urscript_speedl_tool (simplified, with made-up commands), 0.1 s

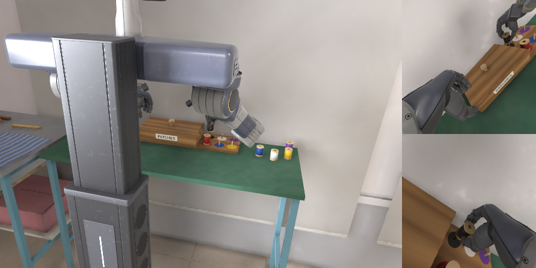R 70 547 1378, 4 96 26, 23 -26 94, 28, tips 15 25 124, 24 68 126, 7 68 125, -10 42 56, -22 41 51. L -248 469 1307, 3 99 10, -47 10 -88, 45, tips 15 -16 125, 20 -77 125, 4 -76 125, -12 -77 121, -27 -79 109. Base. Camera 631, 1 40 92, 100 -4 0

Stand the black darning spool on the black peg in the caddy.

right: speedl(in_tool([0.002, -0.001, 0.020, 0.00, 0.00, 0.00]), a=5)
right: rq_move(219)
right: set_thumb([0.000, 0.000, 0.000])
right: set_index([0.000, 0.000, 0.000])
right: set_middle([0.000, 0.000, 0.000])
right: set_ring([0.000, 0.000, 0.000])
right: set_little([0.000, 0.000, 0.000])
left: speedl(in_tool([0.000, 0.000, 0.000, 0.00, 0.00, 0.00]), a=5)
left: rq_move(135)
left: set_thumb([0.000, 0.000, 0.000])
left: set_index([0.000, 0.000, 0.000])
left: set_middle([0.000, 0.000, 0.000])
left: set_ring([0.000, 0.000, 0.000])
left: set_little([0.000, 0.000, 0.000])
set_base([0.000, 0.000, 0.00])
